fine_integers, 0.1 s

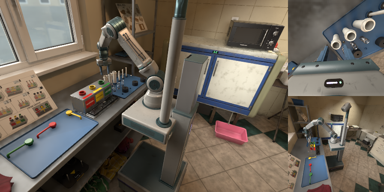R 590 -102 957, 0 0 -100, -45 -89 0, 48. Base. Camera -289 776 1483, 41 -74 -52, -86 -51 5
58978,-10207,95728,-30545,7267,40,4830,0,0,0

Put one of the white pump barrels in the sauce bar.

58978,-10301,94017,-30549,7255,25,4830,13,1,-1
